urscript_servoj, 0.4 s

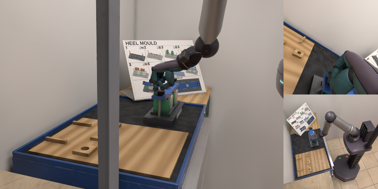R joints 10 47 -19 122 -29 -45 24, 519 -156 124, 26 -3 -97, 96 -14 26, 0, tips 21 44 80, 18 46 124, 6 43 75, -10 40 66, -22 39 60. Torso joints 931. Base. Camera 253 762 357, 32 -91 -25, -94 -34 3
servoj([0.1785, 0.8127, -0.3232, 2.1211, -0.5117, -0.7777, 0.4105])
rq_move(255)
set_thumb([0.021, 0.044, 0.080])
set_index([0.018, 0.046, 0.124])
set_middle([0.006, 0.043, 0.075])
set_ring([-0.010, 0.040, 0.066])
set_little([-0.022, 0.039, 0.060])
set_torso([0.931])
set_base([0.000, 0.000, 0.0000])

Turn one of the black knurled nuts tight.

servoj([0.2657, 0.8242, -0.3356, 2.0947, -0.6141, -0.7990, 0.4404])
set_index([0.016, 0.053, 0.126])
set_middle([0.006, 0.044, 0.075])
set_ring([-0.010, 0.040, 0.067])
set_base([0.000, 0.000, -0.0008])
